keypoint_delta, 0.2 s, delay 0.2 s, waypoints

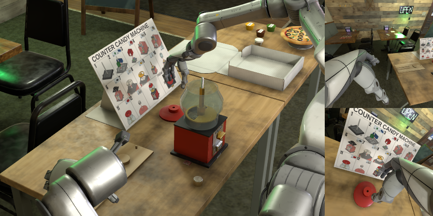R 43 945 1661, -7 99 -7, -67 0 74, 59, tips 13 14 134, 24 88 135, 7 89 135, -12 89 131. L -154 699 798, 22 84 50, 91 0 -40, 104, tips 9 10 133, 25 -112 135, 6 -113 135, -11 -113 131. Base. Camera 1092, 0 54 84, 100 0 0

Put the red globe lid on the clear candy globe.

R499548504495500503501500497t500500500i500500500m500500500r500501500 L501500500t500500500m500500500 B500501500
